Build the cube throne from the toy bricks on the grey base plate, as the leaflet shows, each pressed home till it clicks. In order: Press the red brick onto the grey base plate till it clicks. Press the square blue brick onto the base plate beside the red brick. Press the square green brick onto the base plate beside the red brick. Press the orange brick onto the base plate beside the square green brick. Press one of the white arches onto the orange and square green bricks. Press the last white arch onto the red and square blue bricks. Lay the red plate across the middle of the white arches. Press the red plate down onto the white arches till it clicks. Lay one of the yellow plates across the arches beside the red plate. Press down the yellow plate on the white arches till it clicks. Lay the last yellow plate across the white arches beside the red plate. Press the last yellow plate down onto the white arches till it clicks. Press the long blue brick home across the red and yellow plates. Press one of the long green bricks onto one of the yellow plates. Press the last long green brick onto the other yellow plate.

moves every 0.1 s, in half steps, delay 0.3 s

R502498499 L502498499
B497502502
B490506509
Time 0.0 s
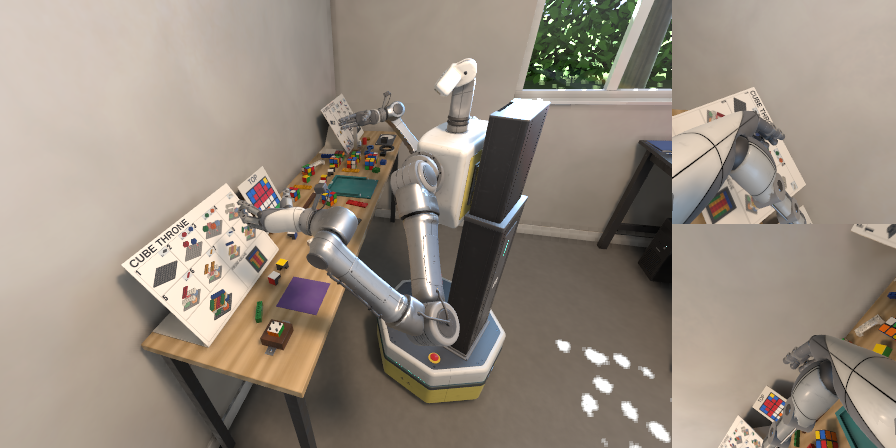C534 R513599602442494419420524555104t509490633i525612635m507613635r489613631e613665614 L448595426455495589589488544104t509510633i525388635m506387635r489387631e549658371

B480512518
R504494493 B470518527
L504500493 B461523534
B454527540
B448530545
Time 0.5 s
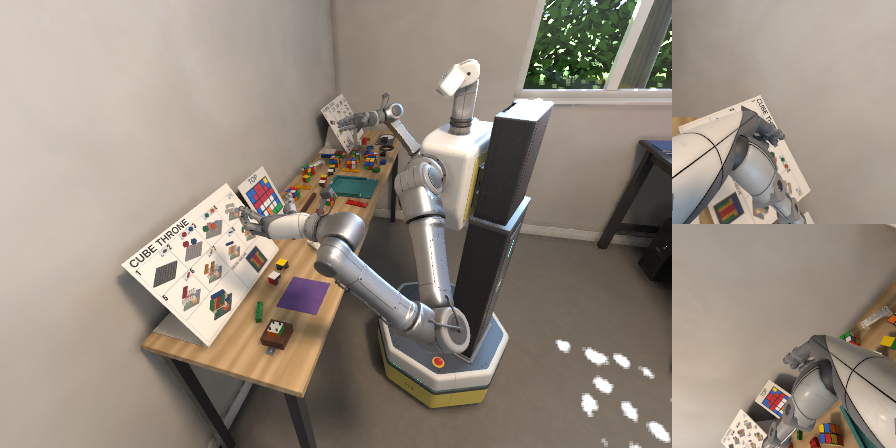C534 R510599593445494416418525552104t509490633i525612635m507613635r489613631e611665610 L452595415452495587587488547104t509510633i525388635m506387635r489387631e553658365

B444532549
B442533551
B443533550
B445531549
B449529545
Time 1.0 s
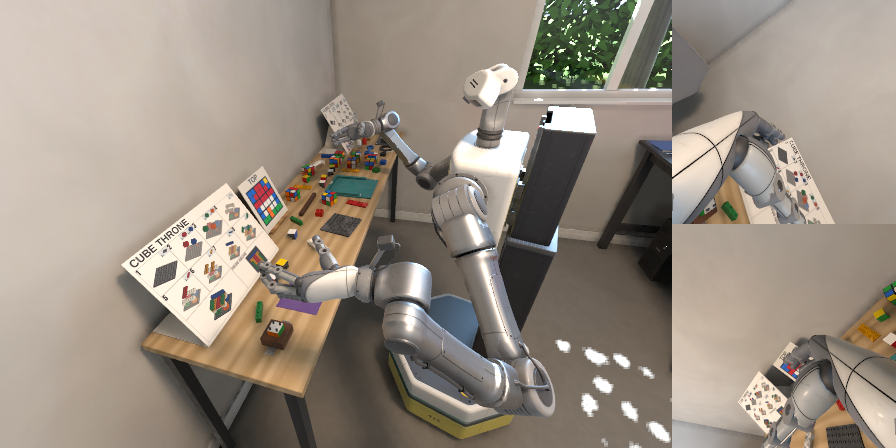C534 R505598547460494409411524538104t509490633i525612635m507613635r489613631e602665582 L476595362438495578578488561104t509510633i525388635m506387635r489387631e582658332

B455526540
B463522533
B471517526
B481512517
B491506508
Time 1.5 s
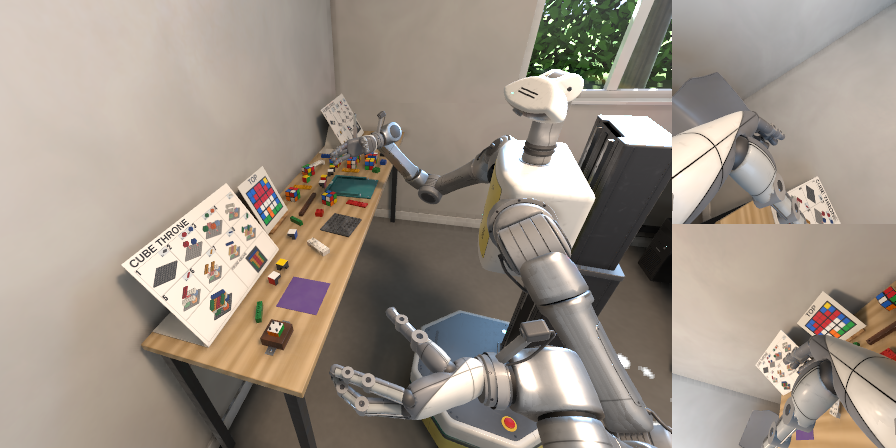C534 R507598500475494403406524523104t509490633i525612635m507613635r489613631e596665551 L509595314426495567567488573104t509510633i525388635m506387635r489387631e620658300

hold
hold
hold
hold
hold
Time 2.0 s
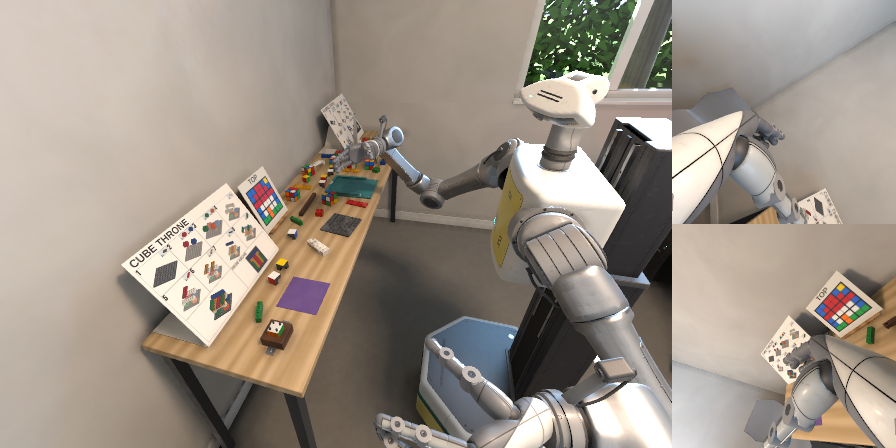C534 R508599489479494402405525519104t509490633i525612635m507613635r489613631e596665540 L519595303423495564564488576104t509510633i525388635m506387635r489387631e633658292

hold
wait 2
R504496501498500499500
R504490499492498498500
R504478499483496493500e498494506
R504466501472494490500e499488510
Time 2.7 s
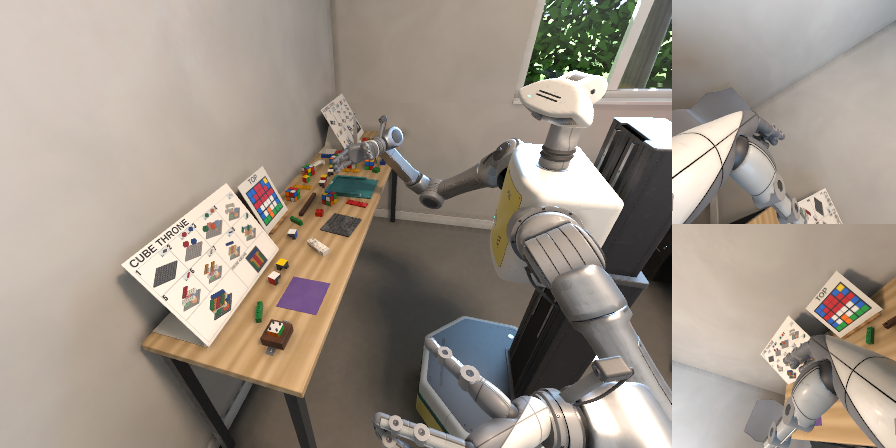C534 R508598489479494402405525519104t509490633i525612635m507613635r489613631e596665540 L519595303423495564564488576104t509510633i525388635m506387635r489387631e633658292

R505456504463492485500e500488513
R506446508452490480500e499486512
R507434512443486475500e498484514
R508426517432482470500e496482513
R508416523421476462500e496482513
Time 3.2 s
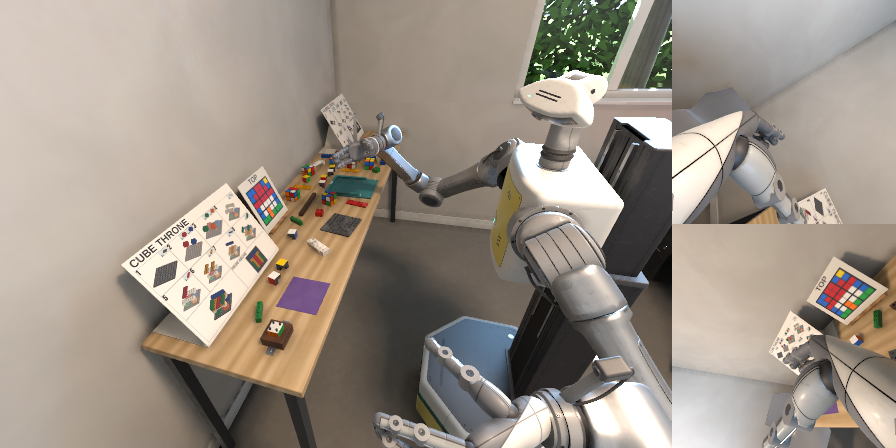C534 R509591489482477404407535509104t509490633i525612635m507613635r489613631e595663542 L519595303423495564564488576104t509510633i525388635m506387635r489387631e633658292

R509410528410468457500e495484511
R509408528401462452500e494488507
R512412524392452448500e492496498
R511424520385444443500e491504489
R501446517384440439500e488512484
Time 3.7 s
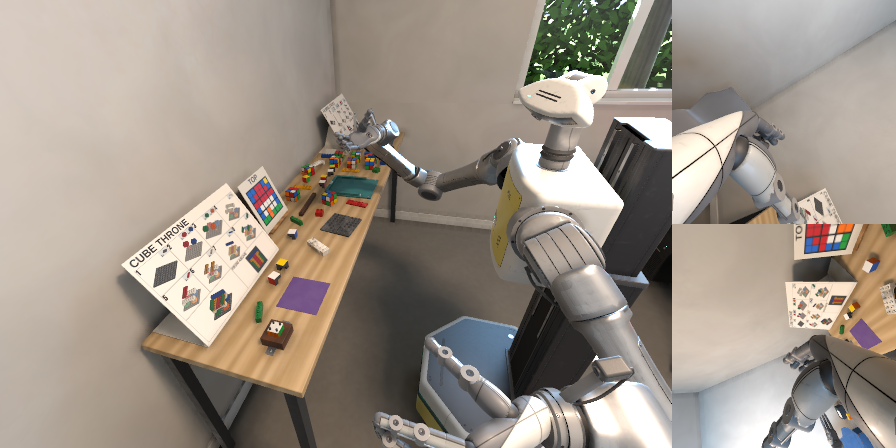C534 R510568495483427434424553461104t509490633i525612635m507613635r489613631e594657546 L519595303423495564564488576104t509510633i525388635m506387635r489387631e633658292

R478476517384438433500e485514481
R446510520389440424500
R409548525396444413500
R379582535402454407500e484480504
R365610548410466403500e485468514
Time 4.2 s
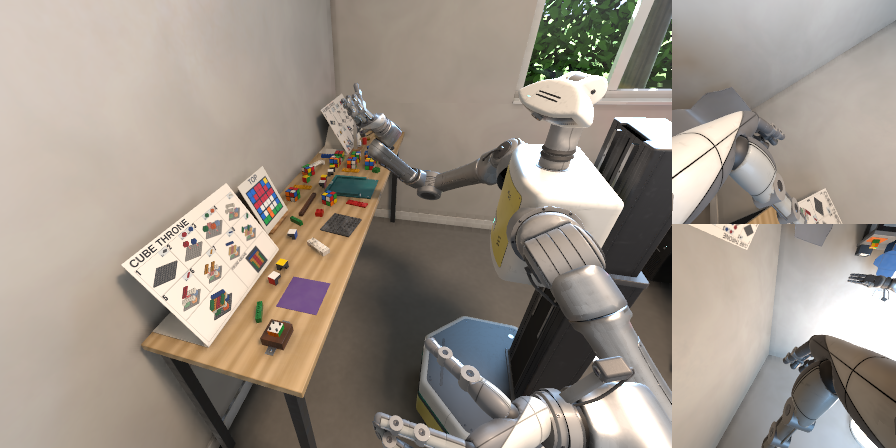C534 R508551504448415509482501402104t509490633i525612635m507613635r489613631e592657545 L519595303423495564564488576104t509510633i525388635m506387635r489387631e633658292

R368630559415476400500e487456523
R388640569419486401500e491448531
R414640573424496405500e492442533
R442636570426504410500e496440534
R468624566429508415500
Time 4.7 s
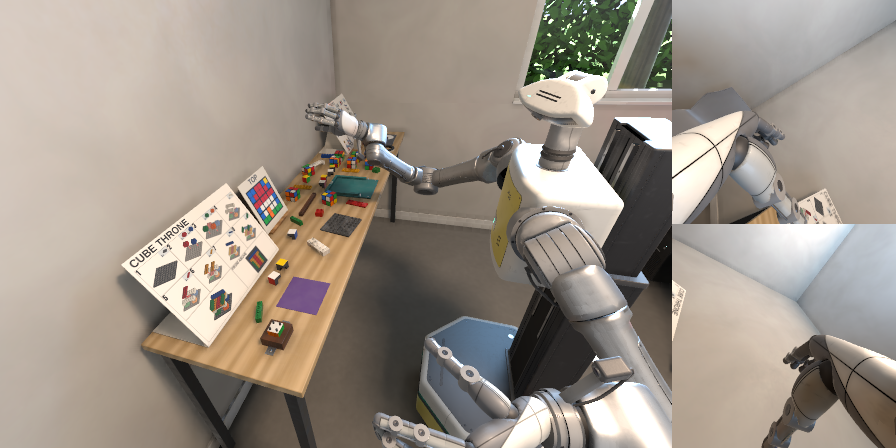C534 R474578516402503520484429431104t509490633i525612635m507613635r489613631e588651547 L519595303423495564564488576104t509510633i525388635m506387635r489387631e633658292

R491608558434512420500e498444527
R511590549440514428500e498450522
R522574540444516434500e501454519
R528558531450516442500e499456516
R533542524458514450500e500460515
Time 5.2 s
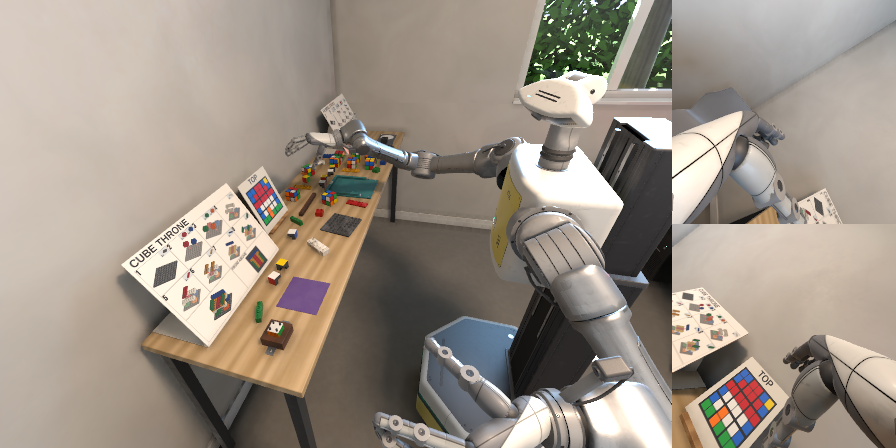C534 R461616532437577491424437483104t509490633i525612635m507613635r489613631e586636555 L519595303423495564564488576104t509510633i525388635m506387635r489387631e633658292

R534530520465512456500e501468511
R529518515471510464500e500472508
R524510509477510472500e500478506
R519506506485506481500e501484504
R513502504491504489500
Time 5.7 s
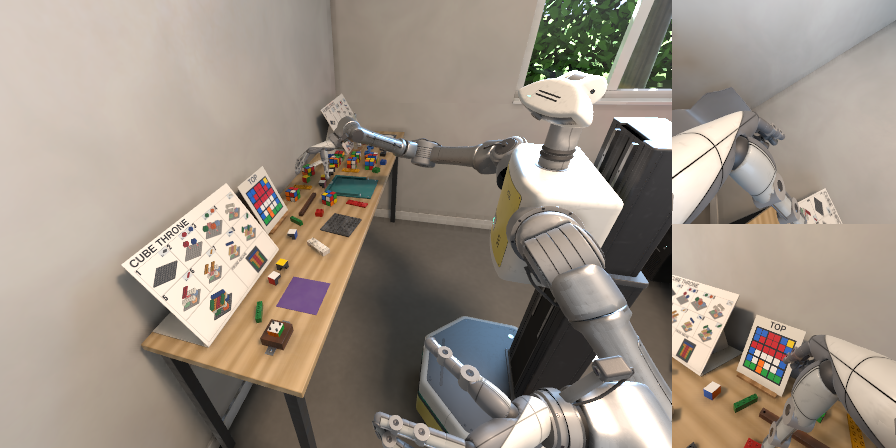C534 R469632538478588459402482513104t509490633i525612635m507613635r489613631e587626559 L519595303423495564564488576104t509510633i525388635m506387635r489387631e633658292

hold
hold
hold
hold
hold
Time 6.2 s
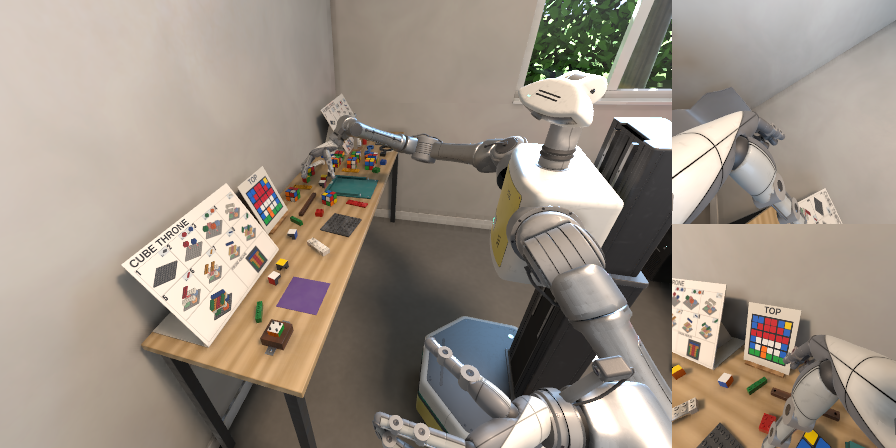C534 R474634539489585448402500520104t509490633i525612635m507613635r489613631e588623560 L519595303423495564564488576104t509510633i525388635m506387635r489387631e633658292

hold
R504496501
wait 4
Ri498500500m499486500r500495501
Ri495500500m498458489r499471498
Ri493500500m500441463r499437474
Ri494500499m501455449r500440447
